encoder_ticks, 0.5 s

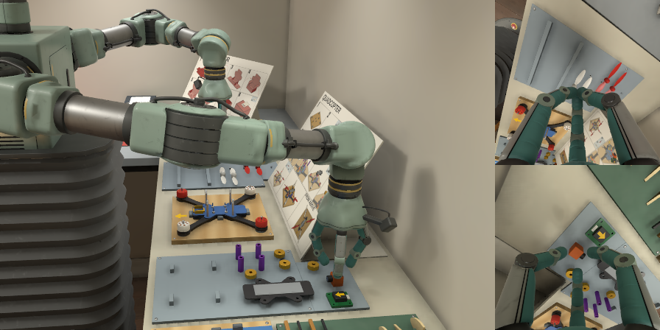R joints 87 30 -100 51 -113 94 -21, 644 -300 47, 0 0 -100, -97 -24 0, 37, tips 0 -27 147, 22 13 147, -23 13 147. L joints 100 58 -102 113 -118 102 83, 449 303 129, 0 0 -100, 50 87 0, 0, tips 0 7 147, 6 -4 147, -7 -4 147. Torso joints 360. Base. Camera 364 -1097 572, 12 92 -37, 99 -12 2
3038,2384,909,2627,761,3123,1809,37,0,-27,147,22,13,147,-23,13,147,3190,2707,886,3333,702,3207,2992,0,0,7,147,6,-4,147,-7,-4,147,360,0,0,2048

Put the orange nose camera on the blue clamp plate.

3025,2381,917,2625,754,3116,1891,37,0,-27,147,23,13,147,-23,13,147,3190,2707,886,3333,702,3207,2992,0,0,3,144,1,-1,144,-2,-2,144,360,0,0,2048
